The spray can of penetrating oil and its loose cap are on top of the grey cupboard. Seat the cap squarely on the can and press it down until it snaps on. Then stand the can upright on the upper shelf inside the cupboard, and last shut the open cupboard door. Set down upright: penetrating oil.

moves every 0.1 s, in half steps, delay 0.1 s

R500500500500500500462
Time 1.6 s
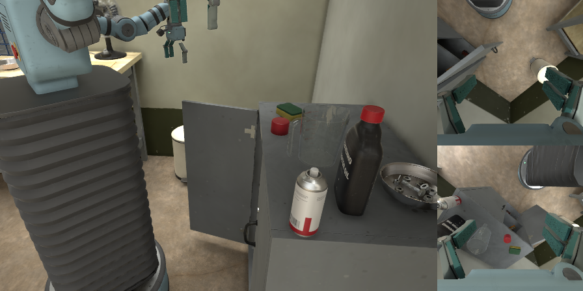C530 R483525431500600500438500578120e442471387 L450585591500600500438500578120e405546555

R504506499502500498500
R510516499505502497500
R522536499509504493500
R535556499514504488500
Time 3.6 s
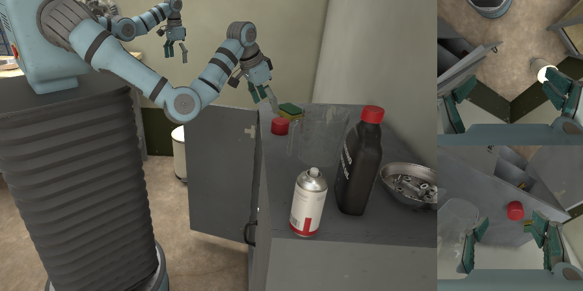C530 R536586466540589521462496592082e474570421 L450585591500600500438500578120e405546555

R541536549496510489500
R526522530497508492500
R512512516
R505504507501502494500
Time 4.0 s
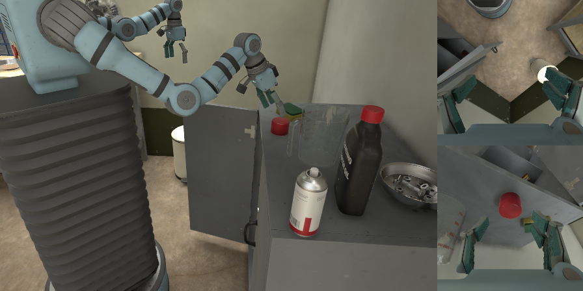C530 R543593475546587516468500595082e472572437 L450585591500600500438500578120e405546555

hold
hold
R500500500500500500500
R502508500
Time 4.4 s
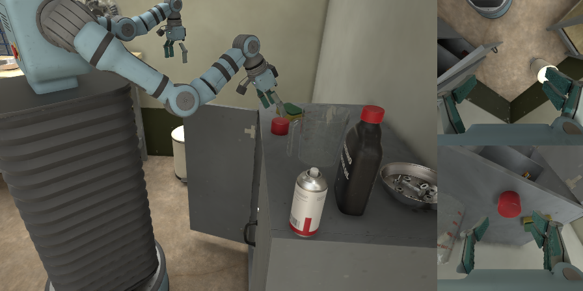C530 R543593475548587516468500595082e472572437 L450585591500600500438500578120e405545555

R506516501
R514532504
R519546505
R519554507
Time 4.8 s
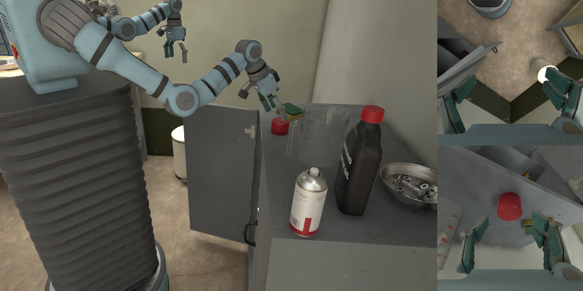C530 R546600476547587516468500595082e471572438 L450585591500600500438500578120e405545555

R517554507
R514542504
R508526501500500498473
R502512500
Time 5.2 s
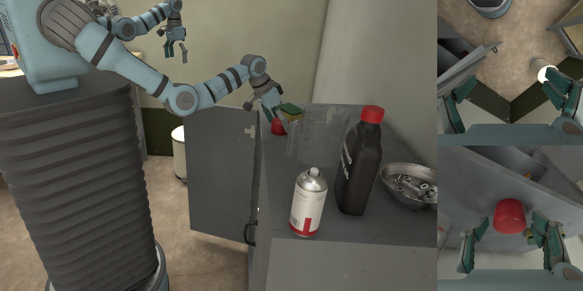C530 R549608477547587516468500595082e471573440 L450585591500600500438500578120e405546555

R500504500
hold
hold
R500500500500500500493
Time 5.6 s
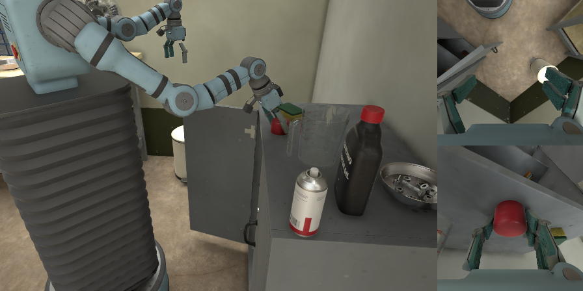C530 R549609477548587516468500595059e470573440 L450585591500600500438500578120e405545555

hold
hold
R500500500500500500506
hold
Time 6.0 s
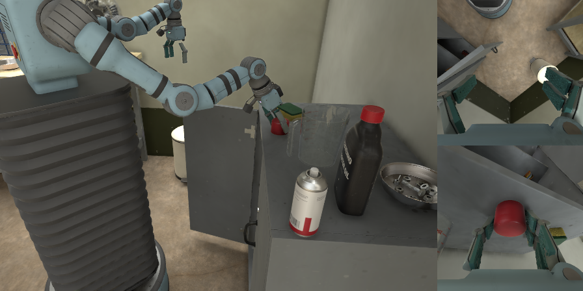C530 R549609477548587516468500595057e470573440 L450585591500600500438500578120e405545555

hold
R498486500
R493472495
R479456477500504502500
R466448455498510502500
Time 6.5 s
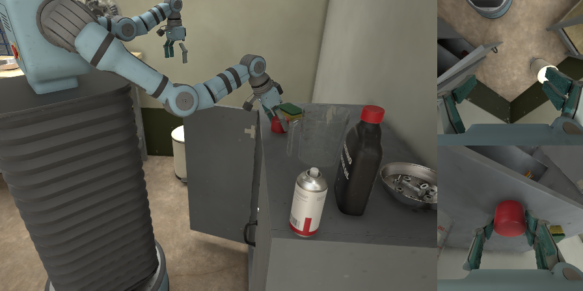C530 R549606477548586516468500595057e471573439 L450585591500600500438500578120e405545555

R454448431500518502500
R448452412500526502500
R445458405502530502500
R447458405502532502500
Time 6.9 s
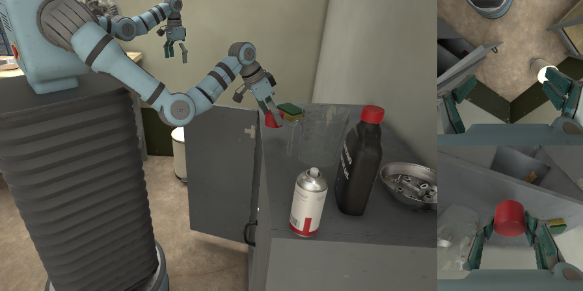C530 R540596464550586510480500598057e469576426 L450585591500600500438500578120e405545555

R449456406499534504500
R450454402499538504500
R457460405499540504500
R465462406497540504500
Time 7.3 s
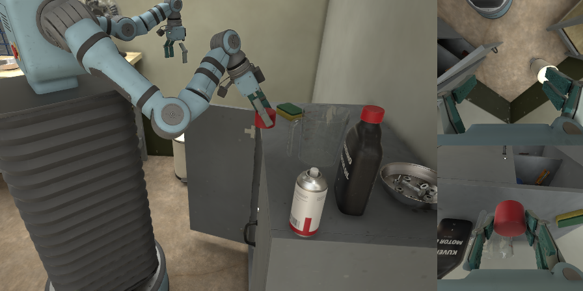C530 R528585442551586498507498600057e469567400 L450585591500600500438500578120e405545555

R479464410495540505500
R490468414495542505500
R504470418497542504500
R512470417498542502500
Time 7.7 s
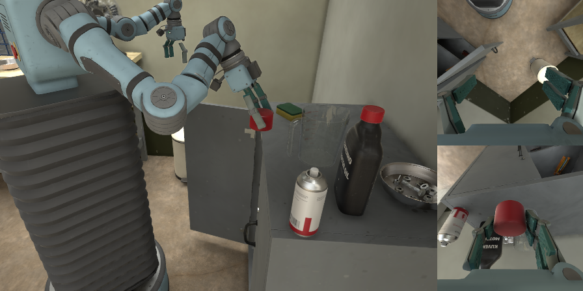C530 R525579426547587484532500595057e470557389 L450584591500600500438500578120e405545555

R522470416498542500500
R529472415498540498500
R534476408498540498500
R537476400498540498500
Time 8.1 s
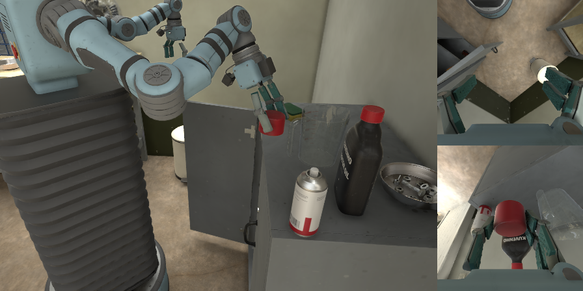C530 R529573409540587471558501582057e470546383 L450585591500600500438500578120e405545555

R536480394498540498500
R534484392499538496500
R528490395498534498500
R518492402496530497500
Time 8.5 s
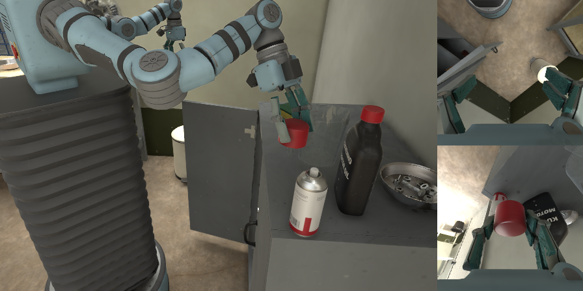C530 R537570387530588462578500562057e470540381 L450585591500600500438500578120e405545555

R510494429494522497500
R505494454494514497500
R503498478
hold
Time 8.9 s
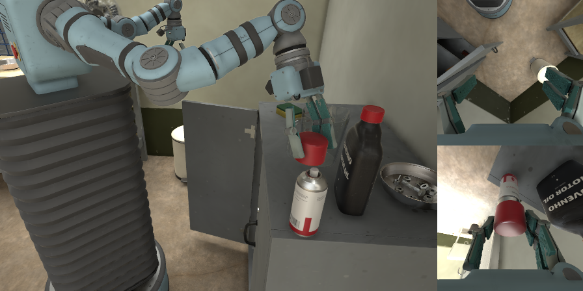C530 R540568372524587457588500548057e471539382 L450585591500600500438500578120e405545555

hold
hold
R501502496
R503508490
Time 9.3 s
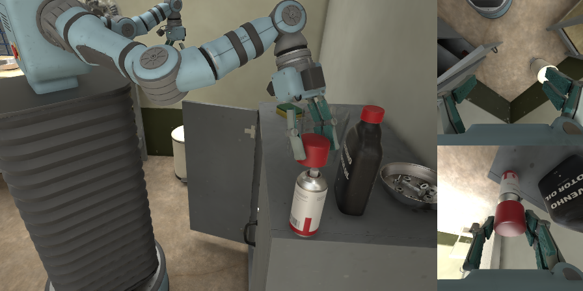C530 R540568371524586456588500548057e471539382 L450585591500600500438500578120e405545555

R508516485
R511526481
R508534485
R505536493
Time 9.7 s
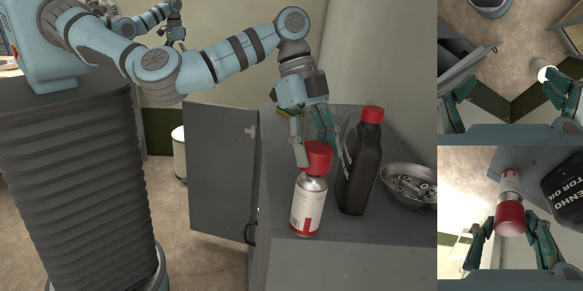C530 R542572368523587456588500548058e471540383 L450585591500600500438500578120e405545555

R502530498
R500518502500500500490
R498510502
R500508500
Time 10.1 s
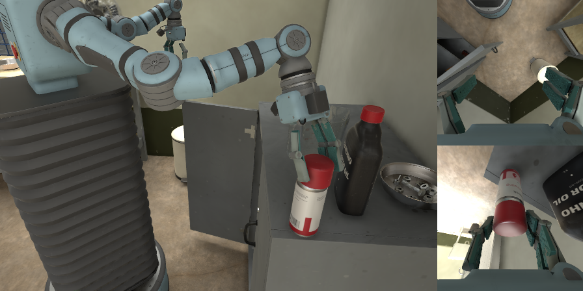C530 R542578367524586456588500548059e471542382 L450585591500600500438500578120e405545555

R500510498
R502514498
R505522497
R505528495
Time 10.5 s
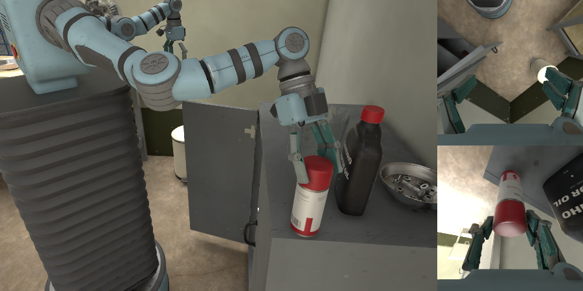C530 R542579367524586455588500548060e471542382 L450585591500600500438500578120e405545555

R507530495
hold
hold
R505516497504500503514
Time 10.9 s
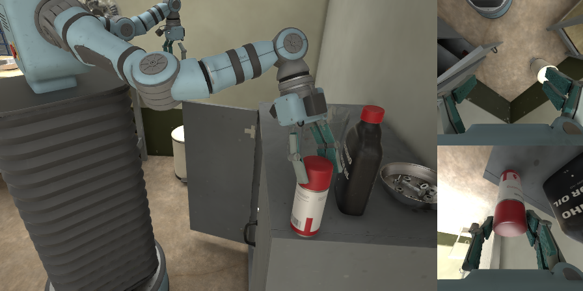C530 R542579367525586455588500548060e471543383 L449585592501600500438501578120e405545555

R500502498
R502490498
R500472498
R496458497
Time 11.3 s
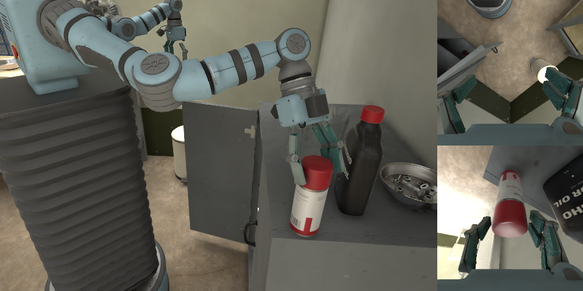C530 R543579366524587456588500548074e471541382 L451585591500600500438500578120e405545555

R494448497
R499454496
R501470494
R503488490
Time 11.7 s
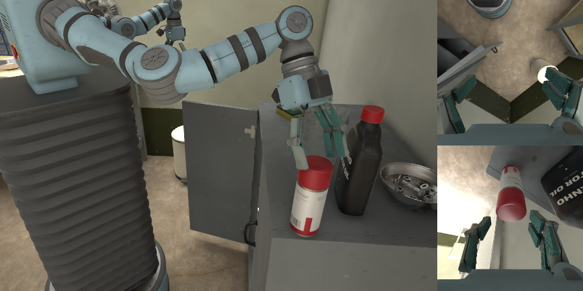C530 R542569366524587456588500548074e472539383 L450585591500600500438500578120e405545555

R504500488
hold
hold
hold
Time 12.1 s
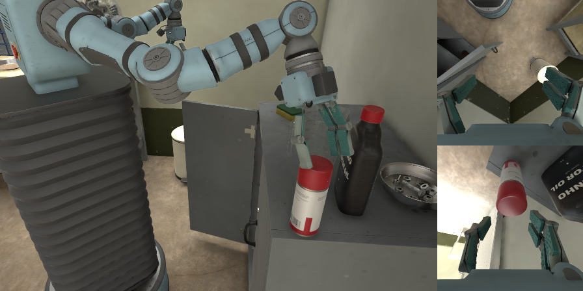C530 R543568364524587456588500548074e473539384 L450585591500600500438500578120e405545555

R498498500498500500460
R500500500500500500460
R500500500500500500460
R500500500500500500460
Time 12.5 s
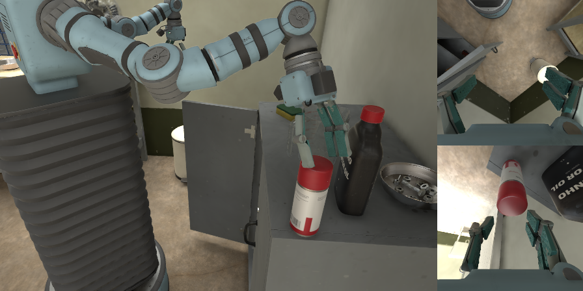C530 R543568364524587456588500548055e473539384 L450585591500600500438500578120e405545555

R498498500500500500464
hold
hold
R500500500
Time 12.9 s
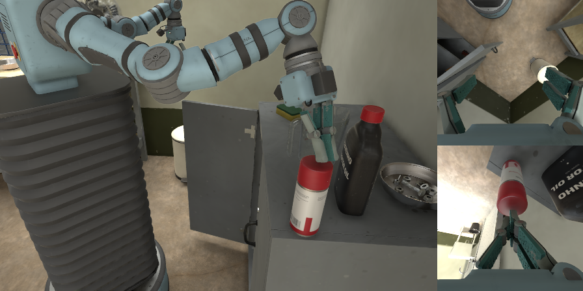C530 R543568364524587456588500548000e473539383 L450585591500600500438500578120e405545555

R500502500
R500506500
R500512500
R502518498
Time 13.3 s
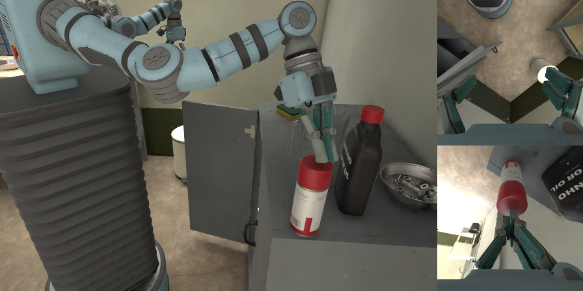C530 R543569364524587456588500548000e473539383 L450585591500600500438500578120e405545555

R505526495
R507536493
R509546491
R512548490
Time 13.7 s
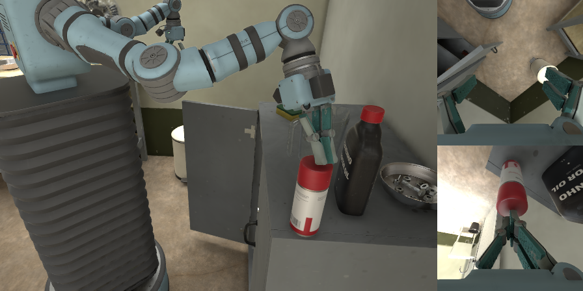C530 R542570364525586456588499548000e472539383 L449585592500600500438501578120e405545555

hold
hold
R509520495
R504498499
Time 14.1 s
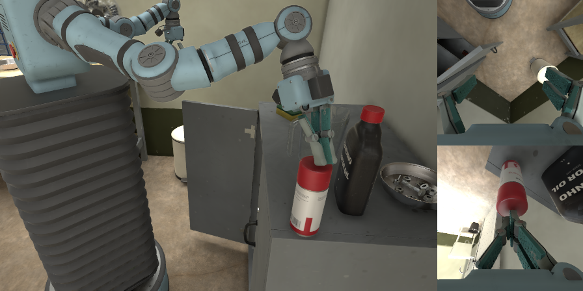C530 R542570364525586456588498548000e472539383 L448585592501600499438501578120e405545555

R504492499
R500490500500500502540
R495492503498500500540
R493494505498500498540
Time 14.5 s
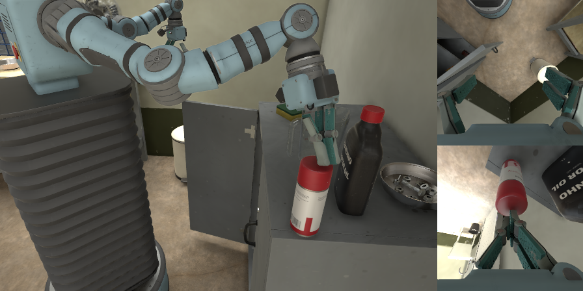C530 R543569363523587457588500548000e473539384 L451584590500600500438500578120e405545555

R496496501500500500540
R500500498500500500540
R502502498500500500530
hold
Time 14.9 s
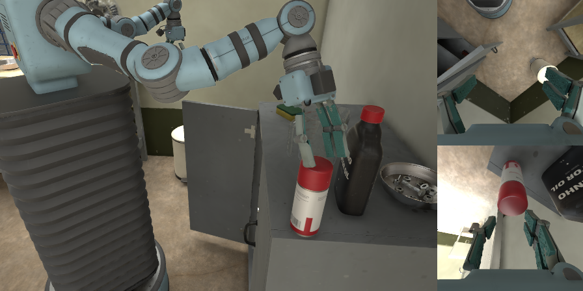C530 R542568364524587456588500548066e472539383 L450585591500600500438500578120e405545555

hold
R498498502
R498508502496500497500
R499520504492500497500
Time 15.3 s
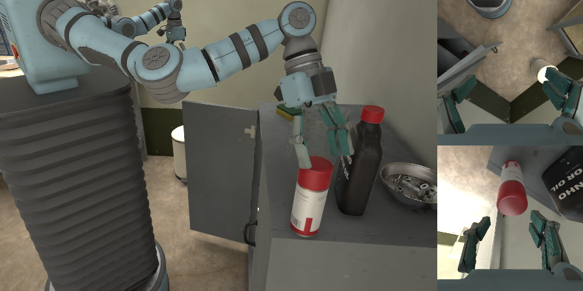C530 R543568364524586456588500548077e472539383 L450585591500600500438500578120e405545555

R501536506489500494500
R500548512487500492500
R498544512487500492500
R497528508493500495500
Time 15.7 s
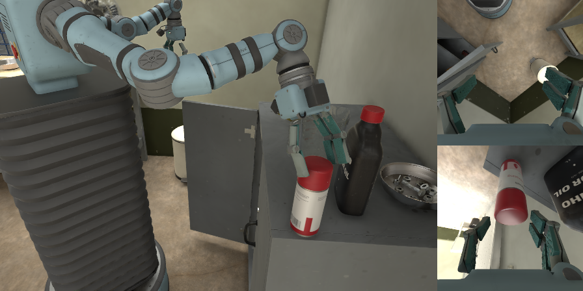C530 R543575366528581449588500548077e470540381 L450585591500600500438500578120e405545555

R497514504
R500506500500500500500
R500500500
hold
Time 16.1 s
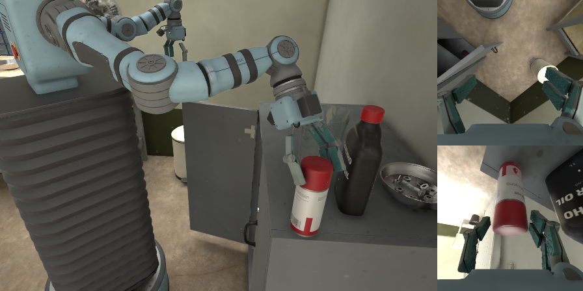C530 R542580366529579446588500547077e469542380 L450585591500600500438500578120e405545555

hold
R500500500500500500479
hold
hold
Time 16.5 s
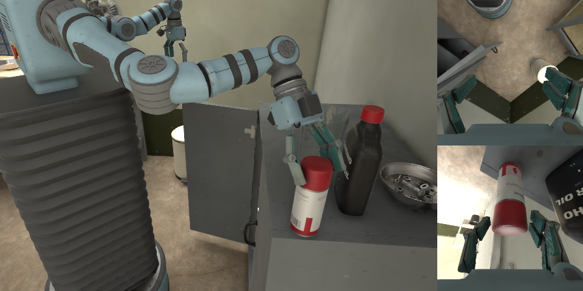C530 R543580367529579446588500547068e469542380 L450585591500600500438500578120e405545555

hold
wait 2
R498498500500500500492
R498494500
R500490500
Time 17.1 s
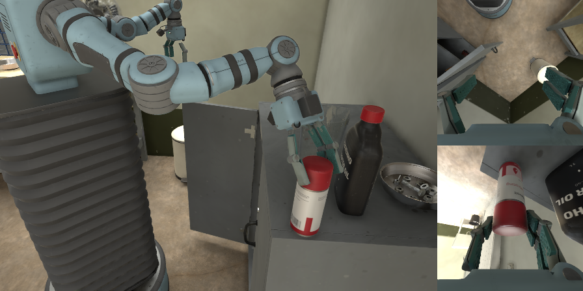C530 R542580367529579446588500547060e469542380 L450585591500600500438500578120e405545555

hold
hold
hold
hold
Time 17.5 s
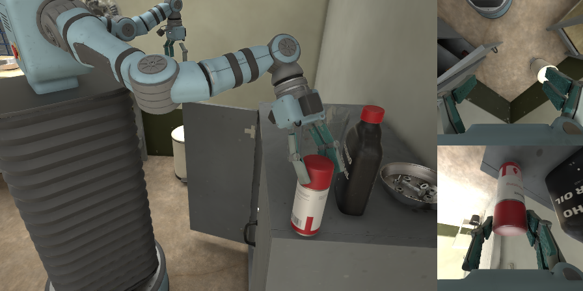C530 R543579366529579446588500547060e469542380 L450585591500600500438500578120e405545555

hold
R498502500
R498508500500500500522
hold
hold
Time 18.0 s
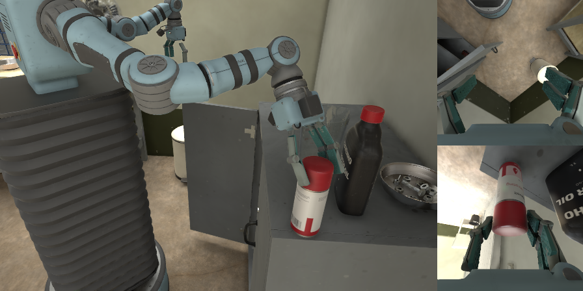C530 R543580366529579446588500547070e469542380 L450585591500600500438500578120e405545555

hold
R500502500
R500508500496500499500
R500516500494500497500
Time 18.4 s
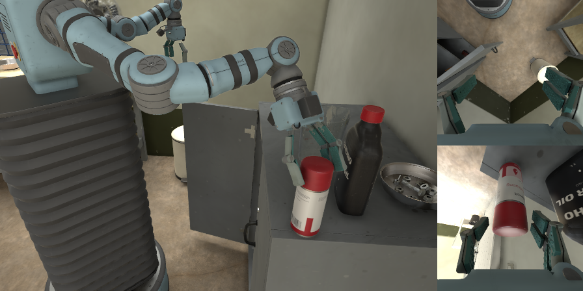C530 R543580366529579446588500547082e469542380 L450585591500600500438500578120e405545555

R500530500489500494500
R500540498483500491500
R500546498481498489500
R500548498481498489500
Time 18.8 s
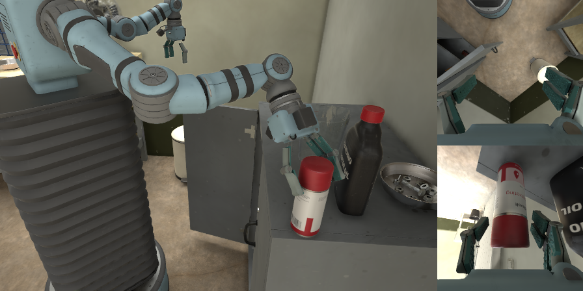C530 R543588366534571438588500548082e467549381 L450585591500600500438500578120e405545555

R500538498485500492500
R500522500490500497470
R500510500
R500504502
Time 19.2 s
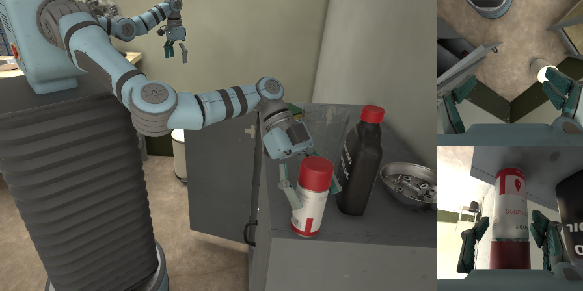C530 R543594366536564433588501548076e466555383 L450585591500600500438500578120e405545555

hold
hold
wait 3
R498488502 L504498499500504498460
R495476509 L509496495501508496460
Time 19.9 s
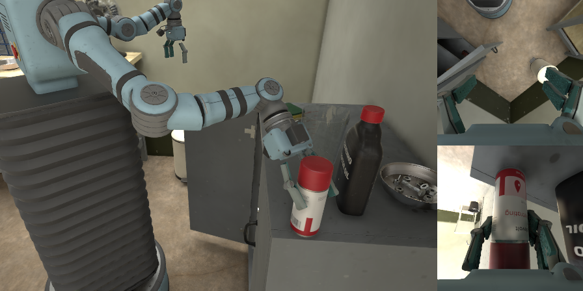C530 R543594366536564433588501548060e466556384 L450585591500600500438500578120e405545555

R483470534500496498500 L517494492501516494460
R469472562502494498500 L524492489501524490460
R454480582502488498500 L530490488500530488460
R442490593500484500500 L532490487500534486460
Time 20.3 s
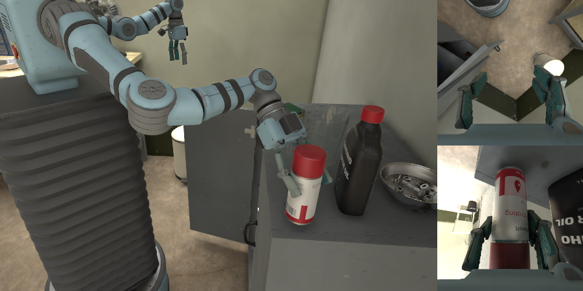C530 R540589373539564434586499550060e465553381 L454583589504600500447502585080e406545554

R434498593498480502500 L535488485500534484460
R430502589499476504500 L535486483502534484460
R431506587499470504500 L535486481502534484465
R435508583499466504500 L533486483502534484500
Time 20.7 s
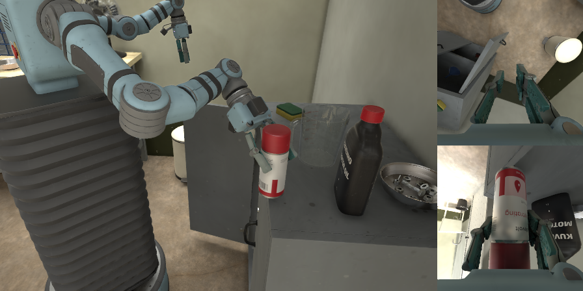C530 R526588392549563440578499563060e462554378 L461581586514599499470506595015e407544553

R445510585500462502500 L533486483502534484500
R460516581502462502500 L533488483502534484500
R474522581502462500500 L533488481502534484500
R487530587502460500500 L531488480500534484500
